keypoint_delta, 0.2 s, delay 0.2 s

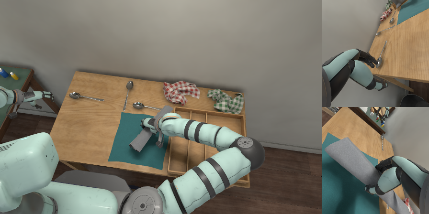R -21 885 347, -1 100 0, -81 0 59, 35, tips 12 16 104, 18 63 105, 3 64 105. L -518 883 477, 11 99 8, -79 14 -60, 49, tips 13 -9 104, 18 -70 105, 3 -70 105. Base. Camera 985, 3 88 47, 100 -3 0

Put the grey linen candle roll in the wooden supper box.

R569502484492499515509500486t501513498i500490498m500495499 L500500500496501497503499503t500500500i500500500m500500500
